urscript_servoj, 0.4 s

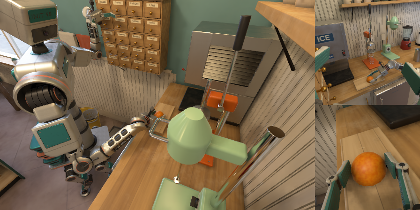R joints 6 27 -2 110 -140 62 -44, 626 -264 35, 74 52 -42, 58 -82 0, 73. L joints 60 41 9 121 -101 97 -43, 424 226 564, 35 -93 -7, -90 -32 -29, 144. Torso joints 346. Camera 307 -945 752, 31 70 -64, 92 -39 2
servoj([0.1043, 0.4702, -0.0435, 1.9214, -2.4505, 1.0761, -0.7661]) # right
rq_move(125) # right
servoj([1.0407, 0.7116, 0.1537, 2.1082, -1.7610, 1.6935, -0.7465]) # left
rq_move(0) # left
set_torso([0.346])

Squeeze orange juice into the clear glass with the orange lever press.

rq_move(143) # right
